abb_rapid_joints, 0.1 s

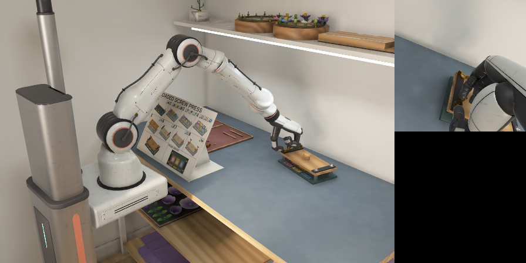R joints 14 40 90 -38 16 40, 778 -188 57, 3 -1 -100, 89 -45 4, 5, tips 24 48 155, 25 87 157, 9 61 105, -14 57 94, -30 56 84. Torso joints 533. Base. Camera -556 -1075 799, 62 68 -38, 74 -68 -1
MoveAbsJ [14.0,40.0,90.1,-38.5,16.0,40.0], vmax, fine, tool0;
g_MoveTo 5.0;
Set_thumb [23.7,47.8,155.0];
Set_index [25.0,86.8,157.2];
Set_middle [8.8,61.5,105.4];
Set_ring [-14.0,57.4,93.7];
Set_little [-29.9,55.8,84.3];
Set_torso [532.6];
Set_base [0.0,0.0,0.0];

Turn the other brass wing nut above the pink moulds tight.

MoveAbsJ [11.9,40.4,89.2,-53.0,23.0,58.4], vmax, fine, tool0;
g_MoveTo 0.0;
Set_thumb [26.7,49.9,154.0];
Set_index [25.0,82.3,156.1];
Set_middle [8.6,61.5,105.5];
Set_ring [-14.4,56.9,94.2];
Set_little [-29.5,55.9,84.2];
